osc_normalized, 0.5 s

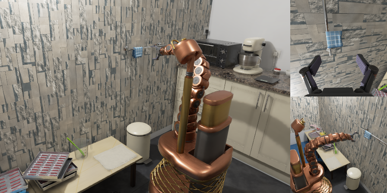R 593 -164 816, 96 0 -28, -28 0 -96, 96. Camera -800 1289 1196, 66 -66 -37, -69 -72 5

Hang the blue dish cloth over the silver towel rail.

done
